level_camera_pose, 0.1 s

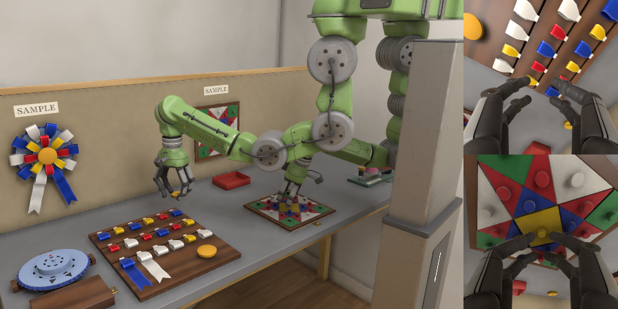R 189 555 1190, -28 95 12, -39 0 -92, 20, tips 18 -15 144, 18 21 144, -18 12 143, -18 -12 143. L -173 466 1049, 0 100 0, -92 0 39, 33, tips 18 24 146, 18 -24 146, -18 -24 147, -18 24 146. Base. Camera 1452, 0 31 95, 100 0 0
R547639548472595512461500408020t500500500i500500500m500500500r500500500 L457617512500600500408500539033t500500500i500500500m500500500r500500500 B500500500

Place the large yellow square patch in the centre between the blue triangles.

R547634548476597510461500408031t500491503i500502503m500512504r500488504 Lt500500501r500499500
